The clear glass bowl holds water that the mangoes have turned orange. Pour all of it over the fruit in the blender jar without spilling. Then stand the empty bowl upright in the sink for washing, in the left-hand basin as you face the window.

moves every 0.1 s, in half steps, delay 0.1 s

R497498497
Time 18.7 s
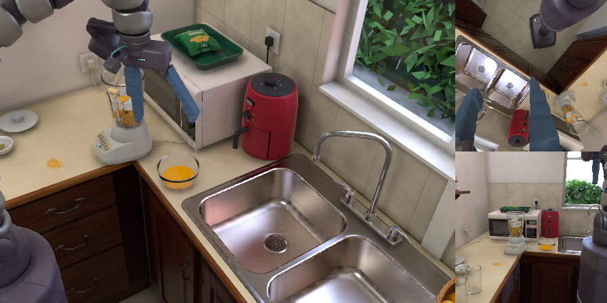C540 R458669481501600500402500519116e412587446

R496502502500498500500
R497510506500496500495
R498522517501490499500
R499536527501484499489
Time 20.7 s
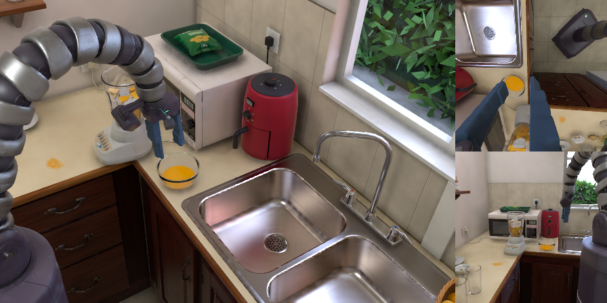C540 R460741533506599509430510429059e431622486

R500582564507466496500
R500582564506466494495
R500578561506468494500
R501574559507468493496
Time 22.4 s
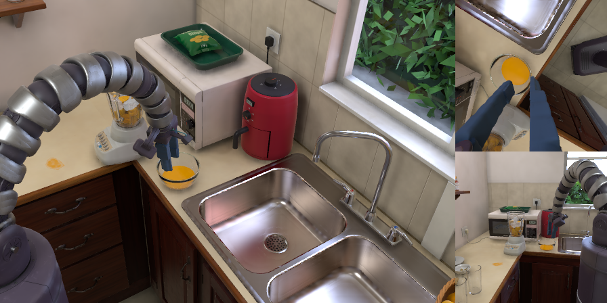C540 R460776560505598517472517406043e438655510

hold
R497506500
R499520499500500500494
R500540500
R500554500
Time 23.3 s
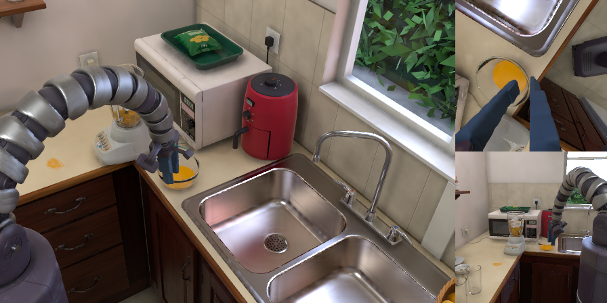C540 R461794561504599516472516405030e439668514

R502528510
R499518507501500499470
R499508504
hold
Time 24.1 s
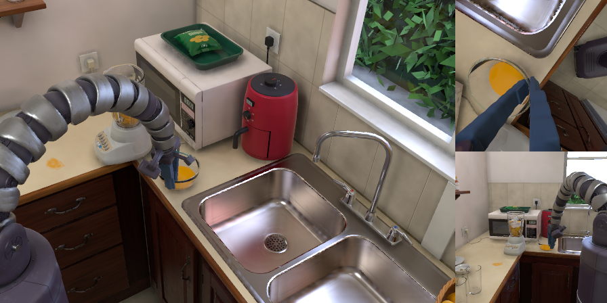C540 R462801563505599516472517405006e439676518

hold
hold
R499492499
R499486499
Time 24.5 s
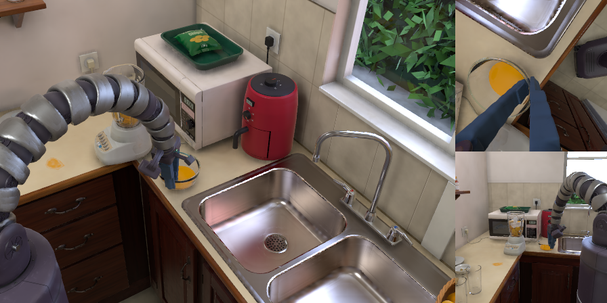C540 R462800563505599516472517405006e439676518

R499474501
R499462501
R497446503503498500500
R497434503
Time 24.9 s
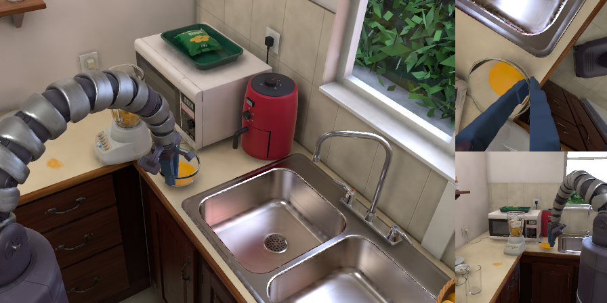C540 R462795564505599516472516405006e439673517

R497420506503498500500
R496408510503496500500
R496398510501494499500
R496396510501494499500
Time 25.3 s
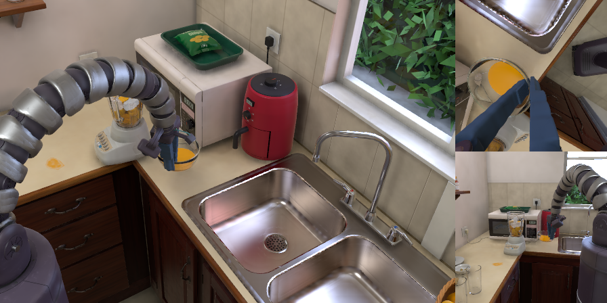C540 R461778565504599516475516405006e438661514

R496390513503494500500
R498386514504494498500
R496386513501494499500
R495386514503494500500
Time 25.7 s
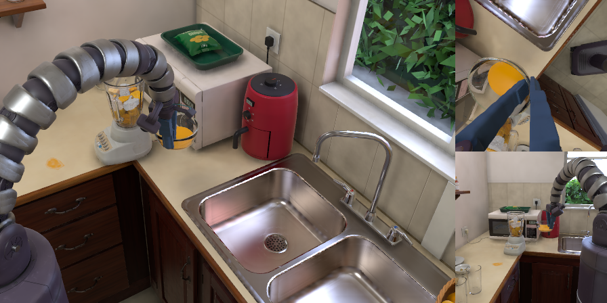C540 R461755568503599516479516404006e435647511

R493392519504494498500
R492400523504492496500
R488410533507492493500
R487418543510492490500
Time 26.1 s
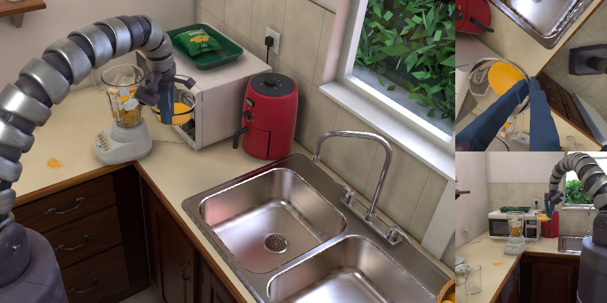C540 R460733572504598517485517403006e431636510

R481430549510492487500
R477438559511492486500
R476450568514492483500
R475460570515492481500
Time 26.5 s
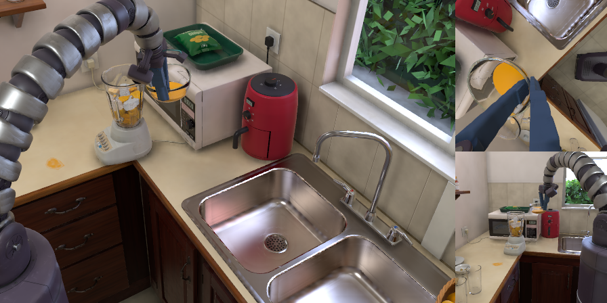C540 R456719584512597523493524403006e423631513

R476466566515492484500
R479468557514492486500
R484474546511494488500
R487476537510496490500
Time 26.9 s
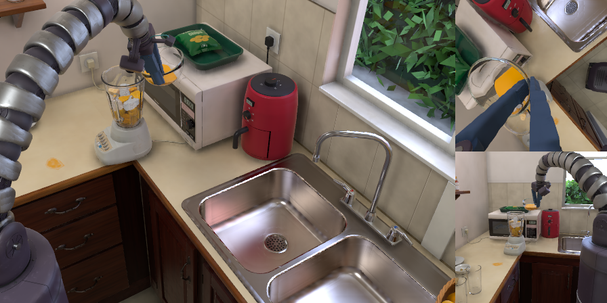C540 R451714598522593531502531405006e414631518

R491482524508496494500
R493486513507498496500
hold
hold
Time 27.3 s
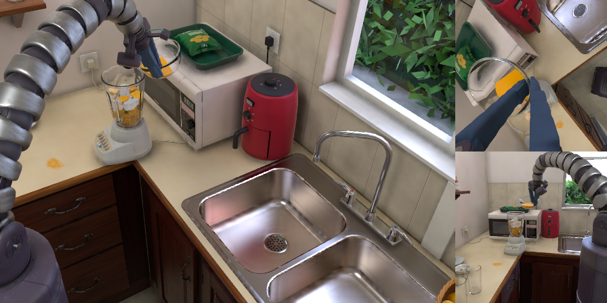C540 R450712604525590534505534406006e411632521

hold
hold
hold
R494492500504500496500
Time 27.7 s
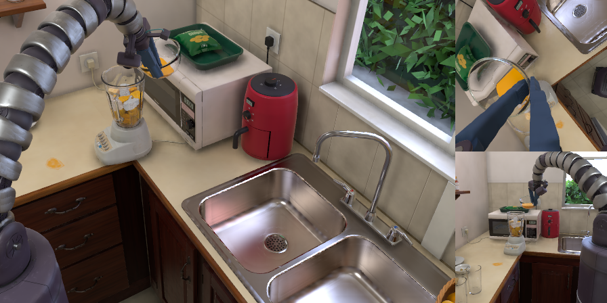C540 R450712603525590534505534406006e411632520

R490492502504500493500
R482490502501502487500
R475488503498502482500
R469488506497504475500
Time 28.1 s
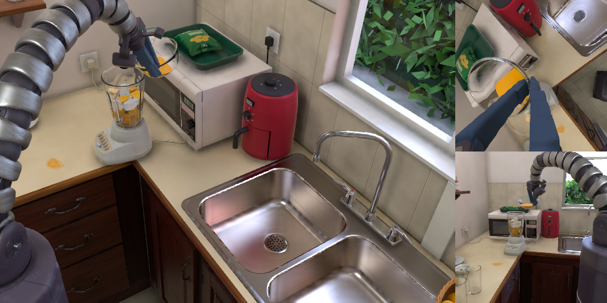C540 R448711604532588534506534406006e407631521

R466488507496504472500
R466488507496502472500
R468488505495502470500
R470486508494502472500
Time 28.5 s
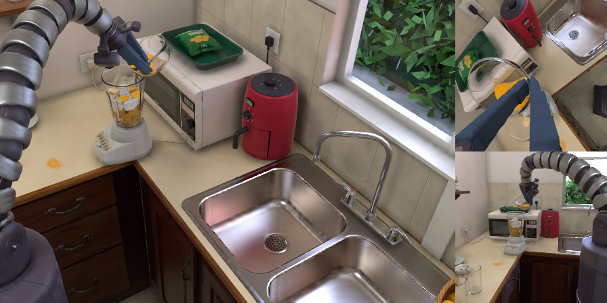C540 R440710606554580527510526404006e388636527

R471484511495502473500
R475488506494502475500
R477484503494502475500
R483486500494500478500
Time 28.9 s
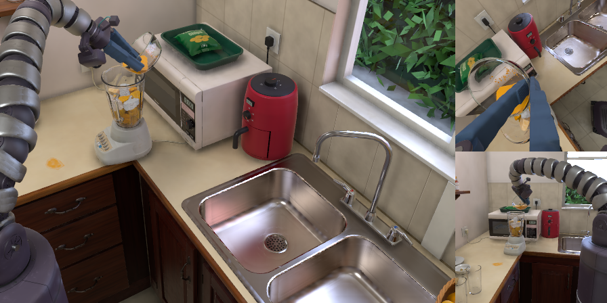C540 R434708608568570522513518403006e380644531

R487488502497500477500
R493488499498500482500
R493492499500500483500
R496490499501500484500
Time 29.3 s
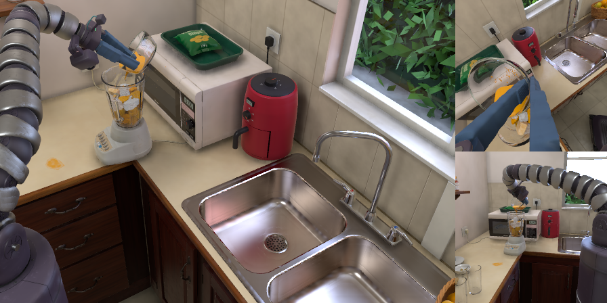C540 R431707608578560519515512402006e373654535

R494490500501500484500
R494490497501500484500
R494492497501500484500
R494492497501500484500
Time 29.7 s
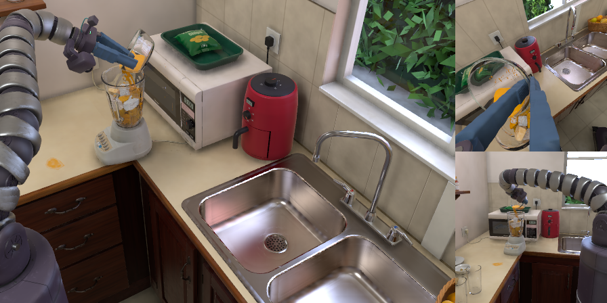C540 R430706609585549518516509402006e367661536

R494492497502500486500
R494494497502500486500
R496492496501500484500
R493492496501500484500
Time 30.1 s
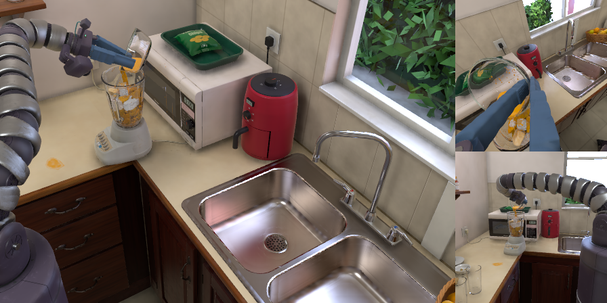C540 R429706609590539518517507402006e363666537

R491490497504500484500
R490490499504500484500
R491492497501500484500
R493492496501500484500
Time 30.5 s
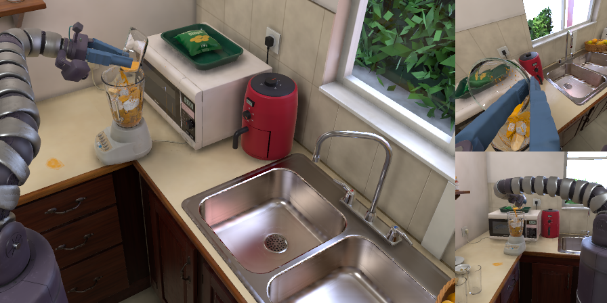C540 R427705609594528518517505402006e359672537

R494492497501500484500
R493492496501500484500
R493492496502500486500
R493490496502500486500
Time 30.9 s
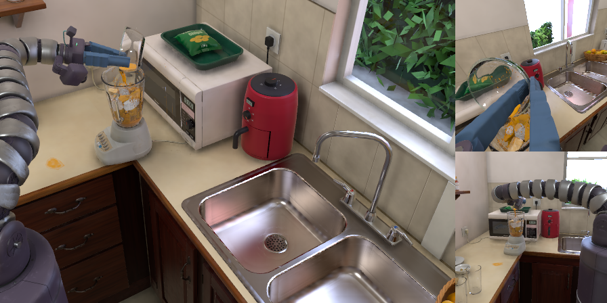C540 R425704609597519518518503402006e357676538

R493490496501500484500
R491490497502500483500
R491490497501500484500
R493492496501500484500
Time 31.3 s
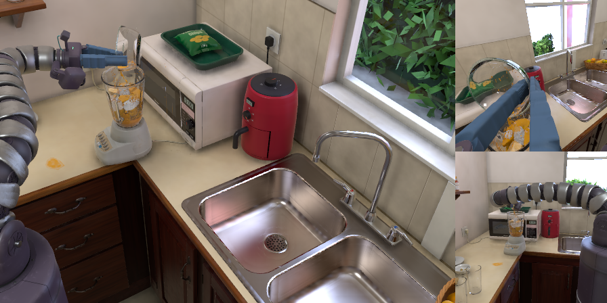C540 R423703609598506518518501402006e353684538

R493492496502500483500
R491492497502500483500
R491490497501500484500
R490490496501500484500
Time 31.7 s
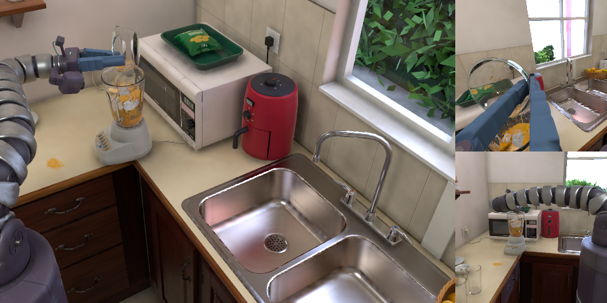C540 R421702609598494518518499402006e351690539

R489492495502500483500
R490492496502500483500
R490492496502500483500
R493492496502500486500
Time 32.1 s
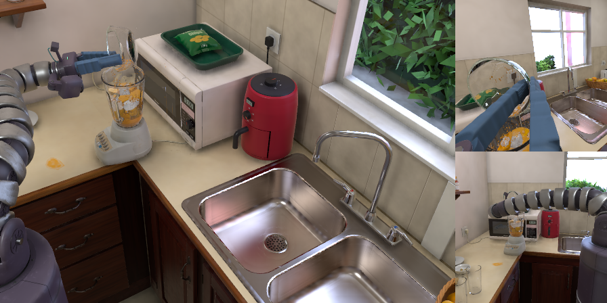C540 R419701609596481518518497402006e349698540

R493492496501500487500
R496492496503500491500
R498496496503500494500
hold
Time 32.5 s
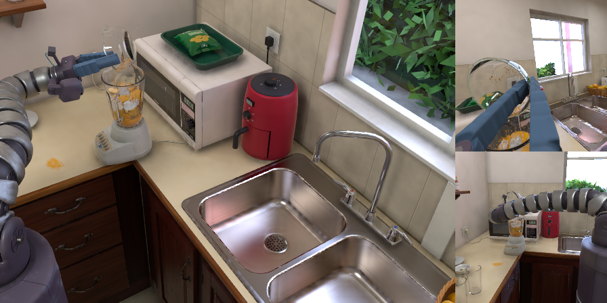C540 R417701609595474518518496402006e349702540

R503496497
hold
hold
hold
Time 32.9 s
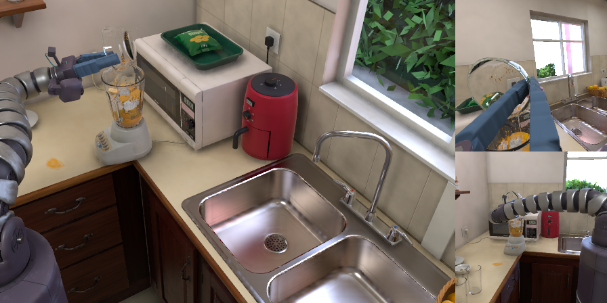C540 R417701609595474518518496402006e349702540

hold
R504496496
R507496493
hold
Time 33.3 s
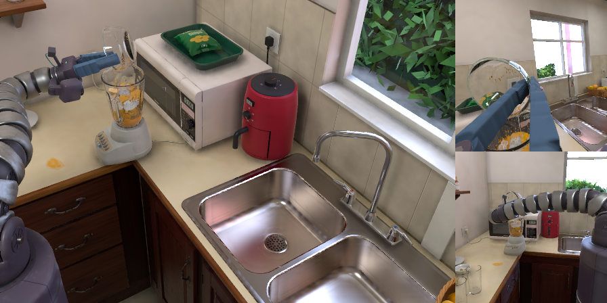C540 R417701608595474518518495402006e349702540

hold
R503494497
hold
hold
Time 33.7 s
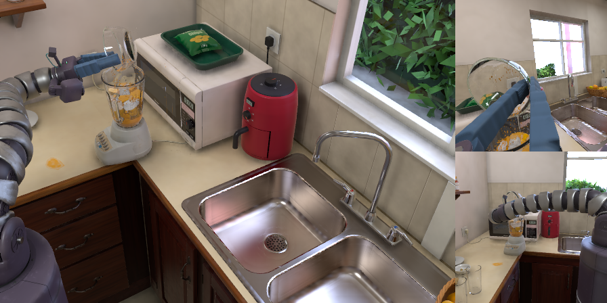C540 R418701608595474518518496402006e349701540

R504496496503500503500
R508496497502500507500
R514496497502500513500
R518496495503500520500
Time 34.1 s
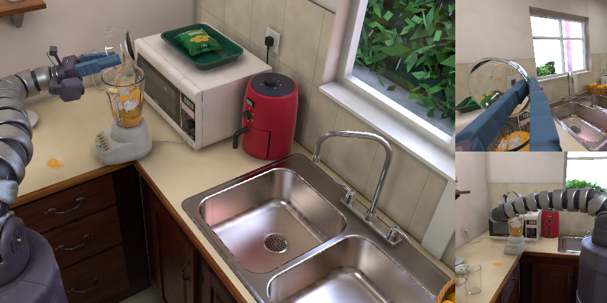C540 R419701608596480518518496402006e350698540

R524496495504500528500e517452497
R527500495502500532500e525448497
R532502495502500535500e528438496
R531498496502500535500e528430496
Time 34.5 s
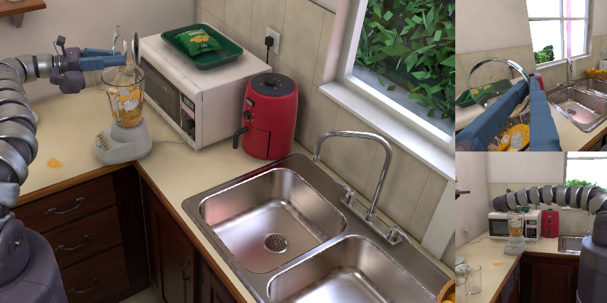C540 R424702608598500518518499402006e353688539

R530498498504500537500e532432495
R532500495504500537500e540432496
R535500495502500535500e542434493
R534502496502498535500e547436497
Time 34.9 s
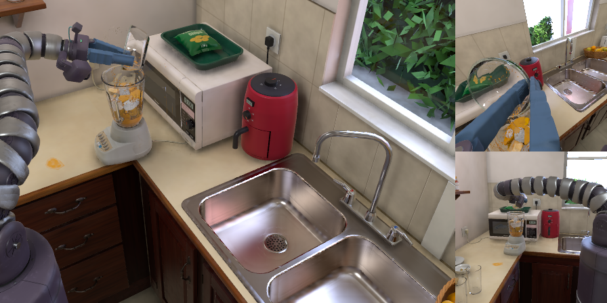C540 R430703608594528518517504402006e360672537

R537500496505498538500
R538502492507500537500
R539502493508498535500
R541502492509498537500
